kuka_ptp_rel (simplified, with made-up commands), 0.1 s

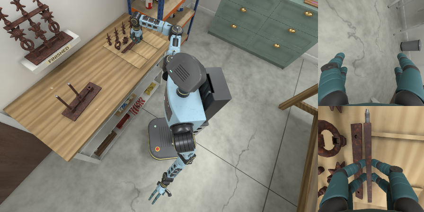R joints 91 112 -88 87 84 -88 -168, 268 -682 900, 3 -12 -99, -81 58 -10, 5, tips 19 -15 130, 19 6 131, -19 6 130, -19 -15 130. L joints -20 4 29 50 60 12 126, 195 516 427, 41 59 -70, 69 30 66, 112, tips 19 66 131, 19 -66 131, -19 -66 131, -19 66 131. Torso joints 618. Base. Camera 259 367 1827, -11 -42 -90, -99 11 7

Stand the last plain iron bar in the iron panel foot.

R: PTP_REL {A1 -0.66, A2 0.29, A3 0.24, A4 5.45, A5 -3.77, A6 1.82, A7 2.55}
R: GRIP(0.0)
